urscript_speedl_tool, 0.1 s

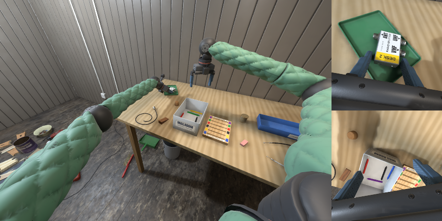R 218 313 688, 0 100 0, 99 0 14, 110. L 24 492 944, 53 64 56, 73 0 -68, 63. Camera 516, 0 60 80, 100 0 0

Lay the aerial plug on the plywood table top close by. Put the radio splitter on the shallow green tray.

speedl(in_tool([0.000, 0.000, 0.000, 0.00, 0.00, 0.00]), a=5) # right
rq_move(0) # right
speedl(in_tool([0.081, 0.004, -0.083, -0.03, -0.02, -0.01]), a=5) # left
rq_move(94) # left
